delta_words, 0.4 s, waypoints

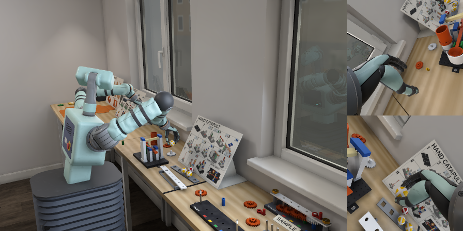R -31 661 1787, 0 100 0, 81 -1 59, 27, tips 13 18 104, 18 58 105, 4 58 106. L -227 598 2139, 0 100 0, -100 0 4, 57, tips 12 -5 105, 18 -74 105, 3 -74 105. Base. Camera 816, -1 27 96, 100 3 0

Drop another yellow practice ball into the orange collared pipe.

R left 85 up 54 away 126 ccw 5 close 15t501511498i500493498m500497499 L right 0t500500500i500500500m500500500 B500500500
